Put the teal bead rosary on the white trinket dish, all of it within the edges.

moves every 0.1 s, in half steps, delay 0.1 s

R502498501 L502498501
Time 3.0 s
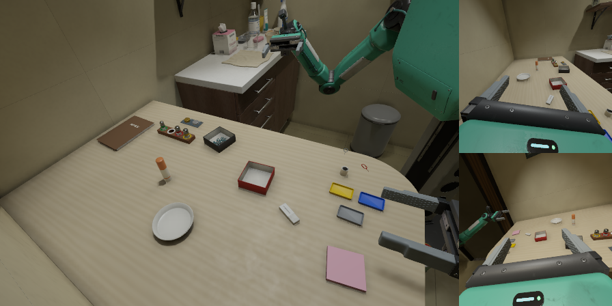C542 R539570455464507407407509536110e618635522 L554582300415507552552525582110e688609270

L499498504
L495500509500502500497
L489502520501506496500
L477504533502510494495
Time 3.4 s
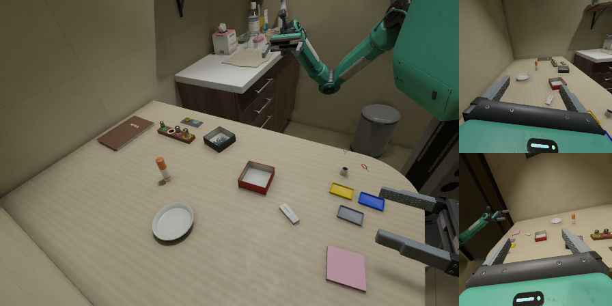C542 R539570455464507407407509536110e618635522 L553582300415507553552525581107e687608270

L460506549502514492500
R501500502 L446508564503518488495
L438510577506522487500
L434512584506524485495
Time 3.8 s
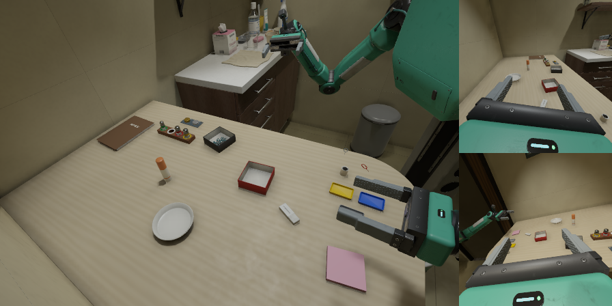C542 R539570455464508407407509536110e618635522 L543584312423511563564519575097e677602263

L438512577504522486500e393442465
L448510565501518488500e405466483
L454508556503516488494e413516510
L449510565504516486500e399560537
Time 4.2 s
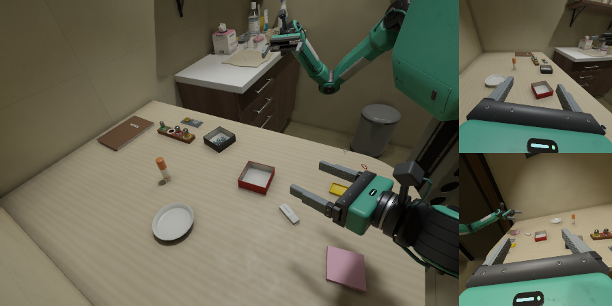C542 R539570455464508407407509536110e618635522 L531587327435516574576510565086e656593257

L440514577500518484495e383564550
L436518586494516482500
L439522589488510482494
L445526591480504480500
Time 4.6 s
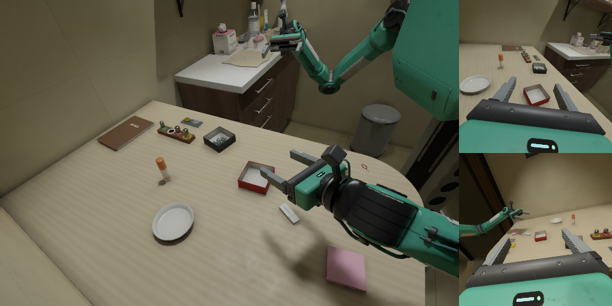C542 R539570455464508407407509536110e618635522 L519590341446522581583502555081e633603265

L449528592474500481495
L449530592472496480500
L451532592470496480495
L451530590468496479500
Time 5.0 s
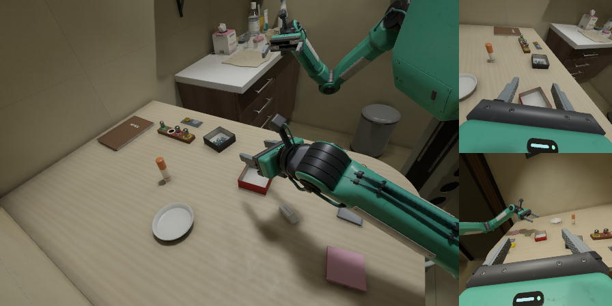C542 R539570455464508407407509536110e619635522 L506598363452546575584499554065e611601273

L452530588468496479494
L453530591468496479500
L453530591468496479495
L453528589468496479500
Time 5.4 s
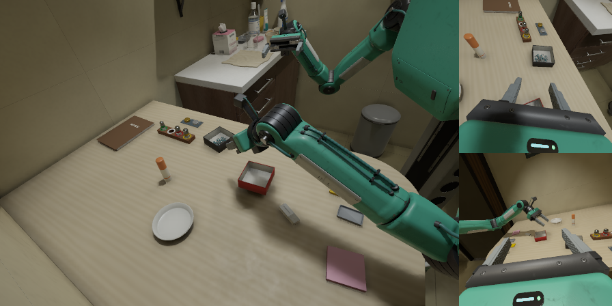C542 R539570455464507407407509536110e619635522 L497604380459566563583499555059e589597289

L454528587470496480495
L456528586470496480500
L459526582472496480497e433452621
L465520569475496485500e446452610
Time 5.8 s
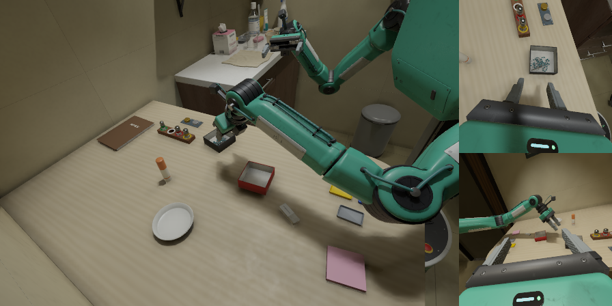C542 R539570455464507407407509536110e619635522 L486611401470585543582499558046e571589312

L473516553480498489500
L485510533488498493500
L493504519493498496500
L497500505
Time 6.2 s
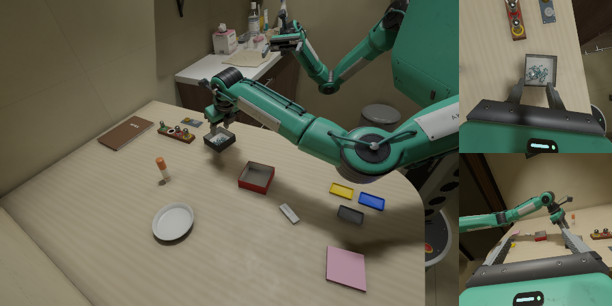C542 R539570455464507407407509536110e619635522 L481614411477592531581500559046e563581331

L499498502
hold
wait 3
L503498497
L505496495
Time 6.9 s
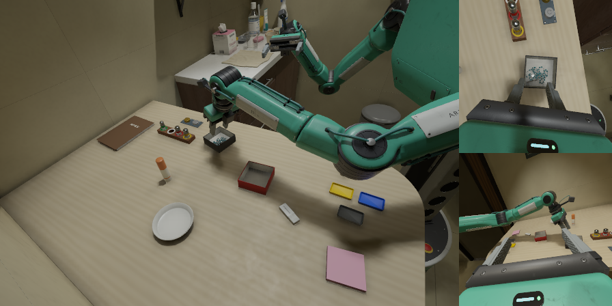C542 R539570455464507407407509536110e619635522 L480615412477592530580501559046e562581334

hold
hold
hold
L501502502
L500506506501498498500
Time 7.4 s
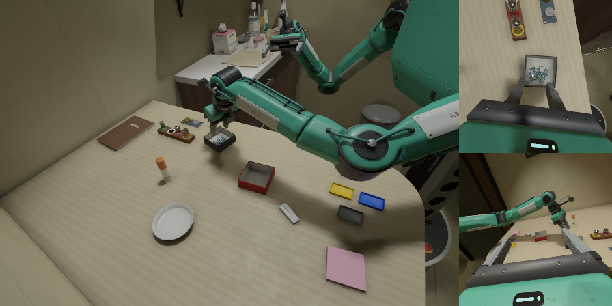C542 R539570455464507407407509536110e619635522 L481614411477592530580500560046e562581333

L501514513499496498500
L501522521497494497500e498512537
L502530523497492497500e502528546
L503534521499492498500e507538545
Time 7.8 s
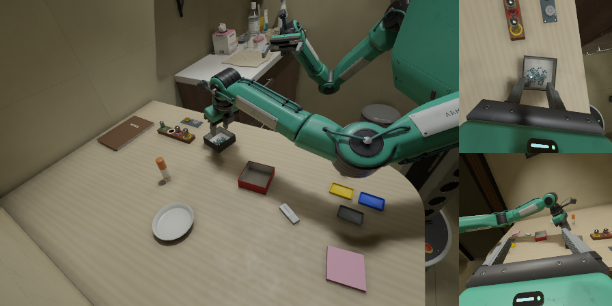C542 R539570455464507407407509536110e619635522 L480617414478593529579500561046e562582337

L503540513e508534531
L501542504498498499500
L502540499
L502538499
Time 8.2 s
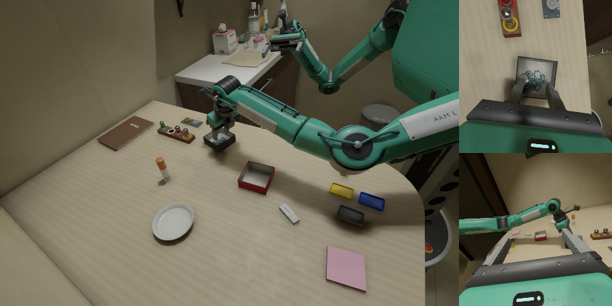C542 R539570455464507407407509536110e619635522 L480626418478594527577499564046e563589343

L502530499
L502522499
L502514499
L503514497
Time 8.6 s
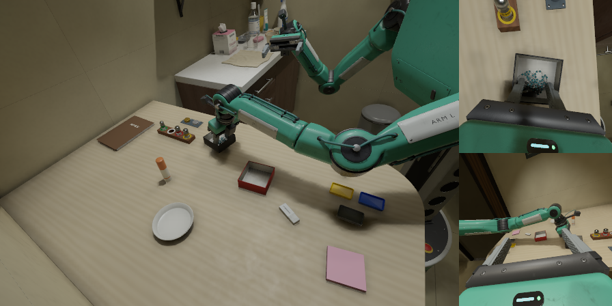C542 R539570455464507407407509536110e619635522 L480632418478594527576500564046e564591344

L502514499501500498460
L502512499501500498490
L502512499501500498490
L506512502502500499490
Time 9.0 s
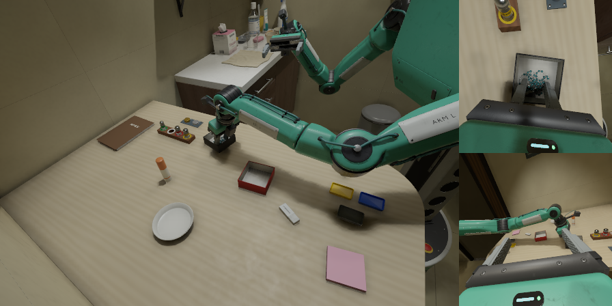C542 R539570455464507407407509536110e619635522 L480632417477594526576501564025e565592344

L503510497502500499464
L504510499501500496500
hold
hold
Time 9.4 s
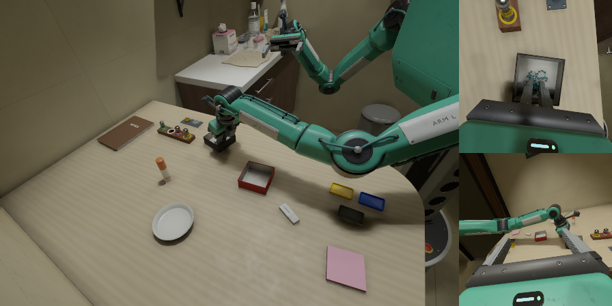C542 R539570455464507407407509536110e619635522 L480632417476593527576501564013e565592343

hold
hold
hold
hold
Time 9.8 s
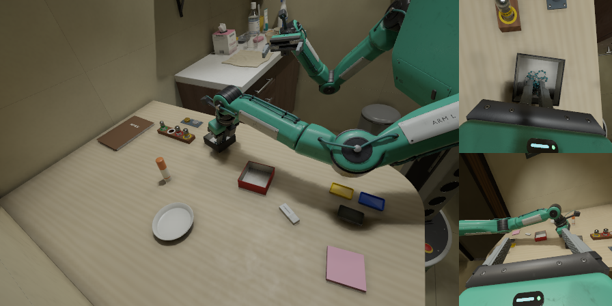C542 R539570455464507407407509536110e619635522 L480632417477594527576501565013e565592344

hold
hold
hold
hold
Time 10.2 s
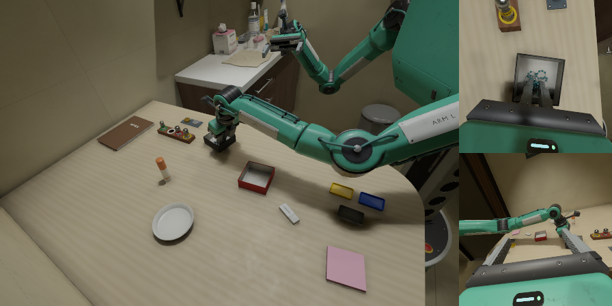C542 R539570455464507407407509536110e619635522 L480632417477594527576501565013e565592344

hold
L504508499
L506500502
L506484502
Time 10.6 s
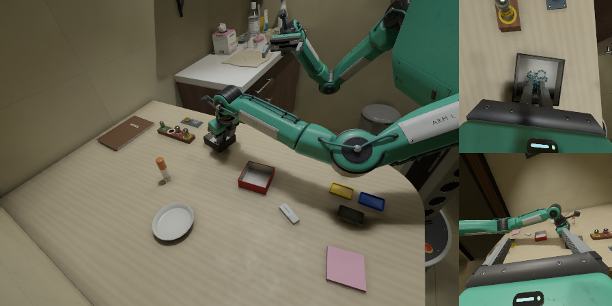C542 R539570455464507407407509536110e619635522 L480632417477594527576500565013e565592344

L506464502
L504438499502500499500
L505420497e494480507
L504408499504498501500e492482514
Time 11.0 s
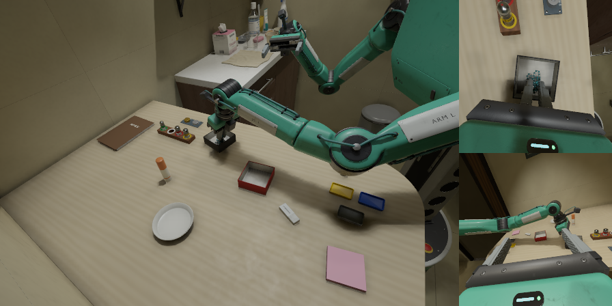C542 R539570455464507407407509536110e619635522 L481626418478594527576499565012e564589343

L504404501e493478517
L502398499503500503500e489472518
L502396499e490464516
L502400499503500503500e489462518
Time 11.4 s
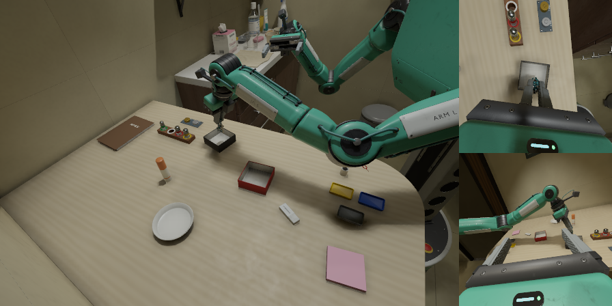C542 R539570455464507407407509536110e619635522 L481606418477593529576499565012e562585346

L502402499503500503500e487456517
L504414499e490458514
L502428499501500502500e492464514
L502452499
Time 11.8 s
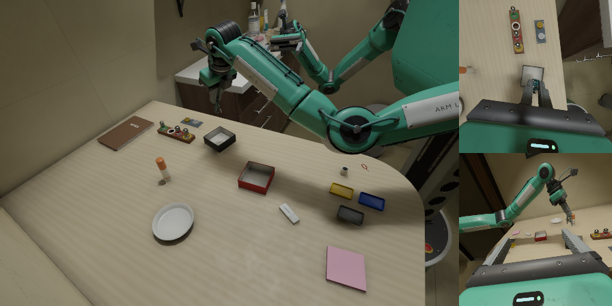C542 R539570455464507407407509536110e619635522 L481588418475592531576499565012e560577348

L503472497
L502488499
hold
L502498499
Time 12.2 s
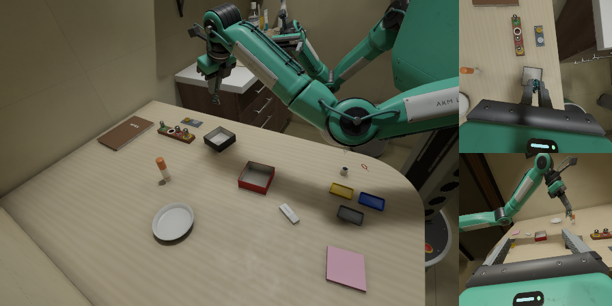C542 R539570455464507407407509536110e619635522 L481579418475592531576499565012e559573350

hold
hold
hold
hold
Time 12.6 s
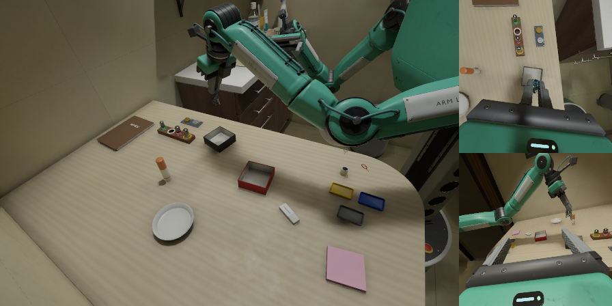C542 R539570455464507407407509536110e619635522 L481579418475592531576499565012e559573350

hold
hold
hold
hold
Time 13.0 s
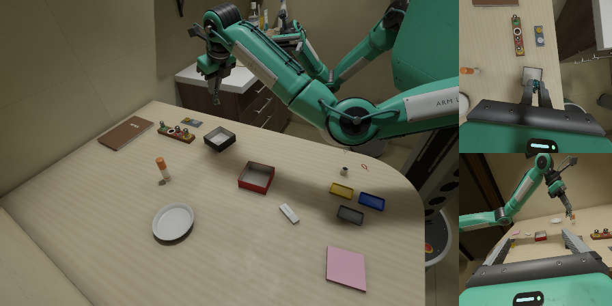C542 R539570455464507407407509536110e619635522 L481579418475592531576499565011e559573350

hold
hold
hold
hold
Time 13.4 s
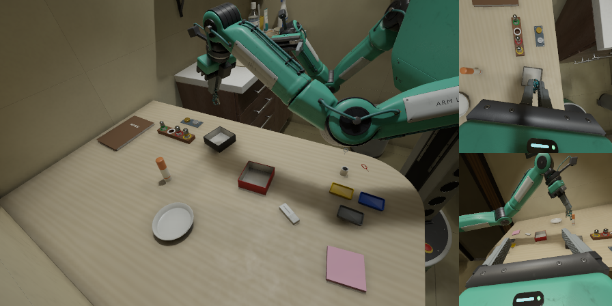C542 R539570455464507407407509536110e619635522 L481579418475592531576499565011e559573350

hold
hold
hold
hold
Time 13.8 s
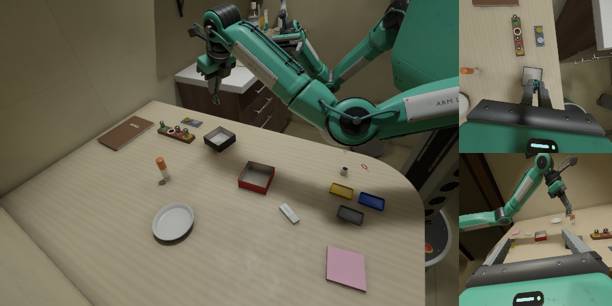C542 R539570455464507407407509536110e619635522 L481579418475592531576499565011e559573350

hold
hold
hold
hold
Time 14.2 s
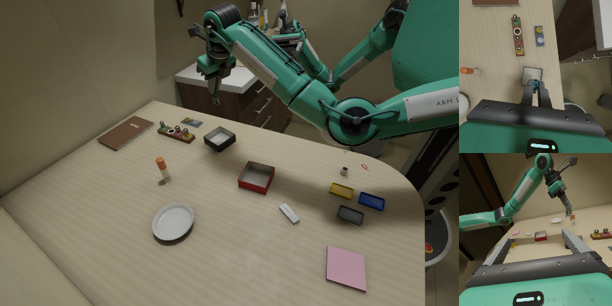C542 R539570455464507407407509536110e619635522 L481579418475592531576499565011e559573350

hold
hold
hold
hold
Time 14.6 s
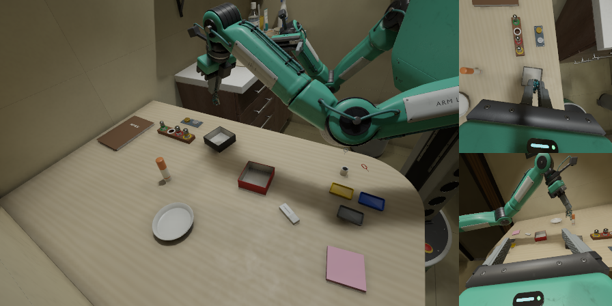C542 R539570455464507407407509536110e619635522 L481579418475592531576499565011e559573350

hold
hold
hold
hold
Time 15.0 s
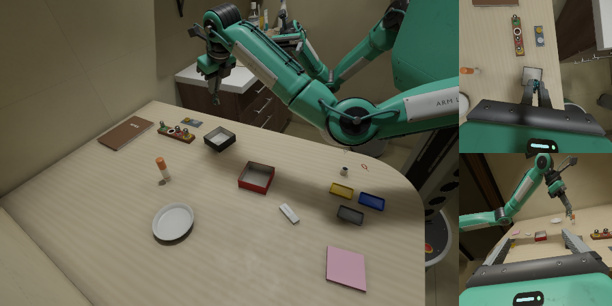C542 R539570455464507407407509536110e619635522 L481579418475592531576499565011e559573350

hold
hold
hold
hold
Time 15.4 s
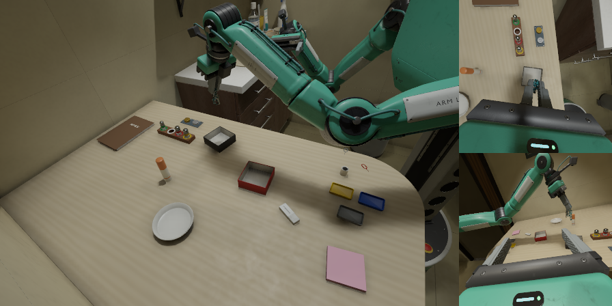C542 R539570455464507407407509536110e619635522 L481579418475592531576499565011e559573350

hold
hold
hold
hold
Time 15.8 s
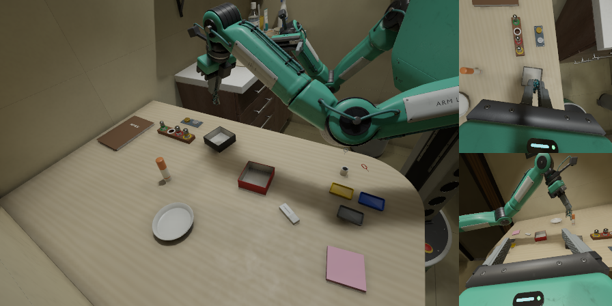C542 R539570455464507407407509536110e619635522 L481579418475592531576499565011e559573350

hold
hold
hold
hold
hold
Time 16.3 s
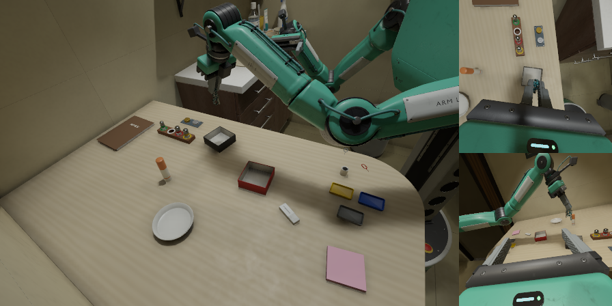C542 R539570455464507407407509536110e619635522 L481579418475592531576499565011e559573350

hold
hold
hold
hold
hold
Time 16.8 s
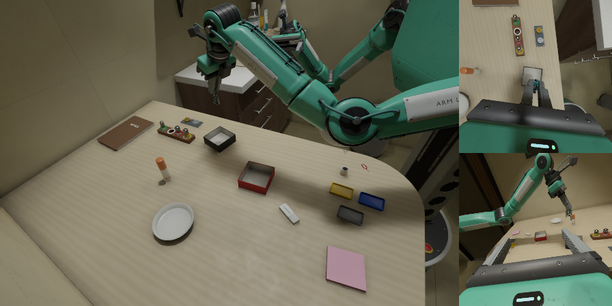C542 R539570455464507407407509536110e619635522 L481579418475592531576499565011e559573350

hold
hold
hold
hold
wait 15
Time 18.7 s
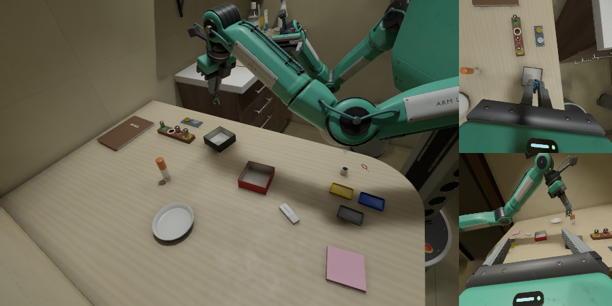C542 R539570455464507407407509536110e619635522 L481579418475592531576499565011e559573350

hold
hold
hold
hold
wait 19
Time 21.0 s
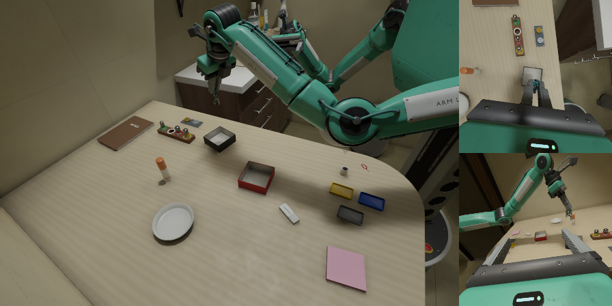C542 R539570455464507407407509536110e619635522 L481579418475592531576499565011e559573350

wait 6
L502500494
L497502487502498501500
L493506471502494501500
L487510455500490500500e505518489
